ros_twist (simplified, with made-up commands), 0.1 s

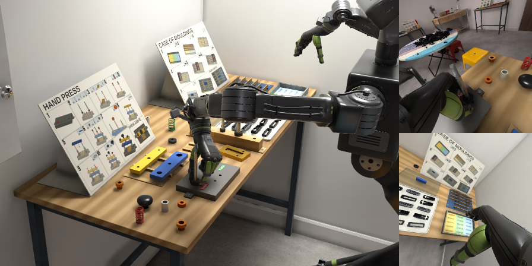R 342 -418 232, 0 0 -100, 94 -35 0, 96, tips 15 -12 123, 21 106 124, 4 106 125, -13 107 122, -28 104 102. L 461 320 35, 15 35 -92, 91 -40 0, 13, tips 16 -28 124, 15 -65 125, 7 -45 63, -10 -43 56, -22 -41 51. Base. Camera -113 1522 828, 39 -81 -43, -90 -44 2

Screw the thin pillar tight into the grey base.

right_twist: {linear: {x: 0.000, y: 0.000, z: 0.000}, angular: {x: 0.00, y: 0.00, z: 0.00}}
right_gripper: {position: 0.096}
right_thumb: {thumb_x: 0.000, thumb_y: 0.000, thumb_z: 0.000}
right_index: {index_x: 0.000, index_y: 0.000, index_z: 0.000}
right_middle: {middle_x: 0.000, middle_y: 0.000, middle_z: 0.000}
right_ring: {ring_x: 0.000, ring_y: 0.000, ring_z: 0.000}
right_little: {little_x: 0.000, little_y: 0.000, little_z: 0.000}
left_twist: {linear: {x: -0.001, y: 0.002, z: 0.030}, angular: {x: -0.01, y: -0.01, z: 1.26}}
left_gripper: {position: 0.000}
left_thumb: {thumb_x: 0.001, thumb_y: 0.071, thumb_z: 0.015}
left_index: {index_x: -0.010, index_y: -0.066, index_z: 0.016}
left_middle: {middle_x: 0.000, middle_y: 0.000, middle_z: 0.000}
left_ring: {ring_x: 0.000, ring_y: 0.000, ring_z: 0.000}
left_little: {little_x: 0.000, little_y: 0.000, little_z: 0.000}
cmd_vel: {linear: {x: 0.000, y: 0.000}, angular: {z: 0.00}}
